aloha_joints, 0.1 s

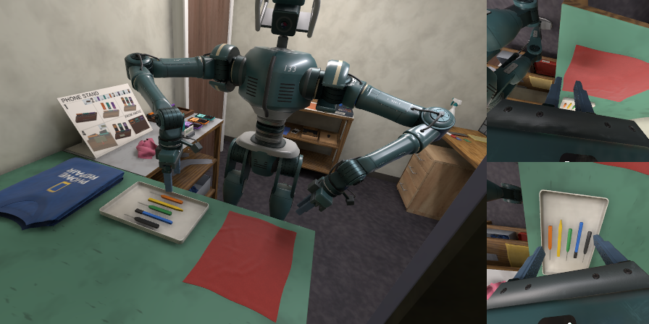R joints 88 46 -106 104 -95 74 -52, 442 -200 963, -1 1 -100, 94 35 -1, 94. L joints 68 75 -103 120 -86 43 -55, 321 219 911, -1 -51 -86, 100 0 -1, 24. Torso joints 493. Base. Camera 979 195 1417, -83 -25 -49, -35 93 11
[1.196, 1.304, -1.800, 2.096, -1.495, 0.756, -0.961, 0.22, 1.543, 0.804, -1.845, 1.819, -1.652, 1.287, -0.906, 0.85, 0.493, 0.000, 0.000, 0.000]

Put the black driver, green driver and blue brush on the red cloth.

[1.195, 1.304, -1.800, 2.096, -1.495, 0.756, -0.962, 0.22, 1.449, 0.765, -1.857, 1.715, -1.712, 1.205, -0.695, 0.85, 0.493, 0.000, 0.000, 0.000]
